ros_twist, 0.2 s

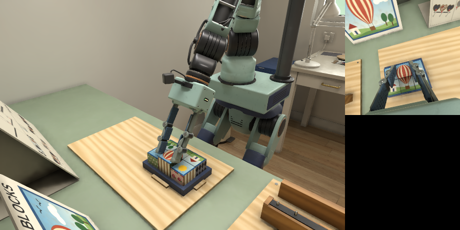R 515 108 90, 53 0 -85, -1 -100 0, 44. Base. Camera 860 475 453, -62 -64 -46, -71 71 -2

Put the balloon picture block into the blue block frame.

twist: {linear: {x: 0.000, y: -0.001, z: -0.020}, angular: {x: 0.00, y: 0.00, z: 0.00}}
gripper: {position: 0.032}
cmd_vel: {linear: {x: 0.000, y: 0.000}, angular: {z: 0.00}}
